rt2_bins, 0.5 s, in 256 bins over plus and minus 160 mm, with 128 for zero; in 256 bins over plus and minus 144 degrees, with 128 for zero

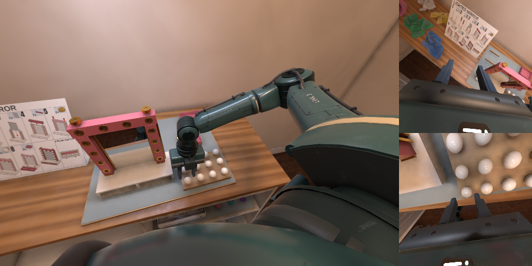R 379 -188 89, -6 11 -99, -33 -94 -9, 40. L 460 272 491, 70 6 -71, 9 -100 0, 54. Base. Head -35 44. Camera 97 -47 604, 59 -41 -70, -57 -82 0

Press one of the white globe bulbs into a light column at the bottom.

0 127 128 96 128 127 128 254 149 79 98 114 140 135 129 128 128 128 128 128
